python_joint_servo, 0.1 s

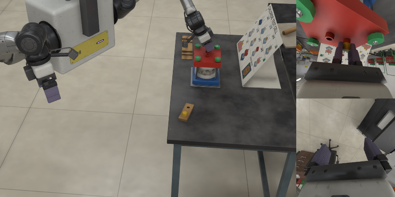R joints 6 109 22 127 -61 91 -26, 334 -382 1309, 13 6 -99, 92 -37 10, 94. L joints 46 110 -88 122 -139 44 -85, 261 624 976, 30 37 -88, -78 63 0, 18. Torso joints 421. Base. Camera 1253 -976 2088, -52 60 -61, 75 66 0
right.servo_j([0.098, 1.894, 0.376, 2.211, -1.067, 1.593, -0.462])
right.gripper.move(0.094)
left.servo_j([0.797, 1.919, -1.539, 2.128, -2.428, 0.764, -1.486])
left.gripper.move(0.018)
torso.move(0.421)
base.move(0.000, 0.000, 0.000)

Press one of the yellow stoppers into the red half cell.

right.servo_j([0.099, 1.895, 0.377, 2.210, -1.067, 1.594, -0.463])
left.servo_j([0.797, 1.911, -1.542, 2.123, -2.431, 0.763, -1.482])
left.gripper.move(0.008)
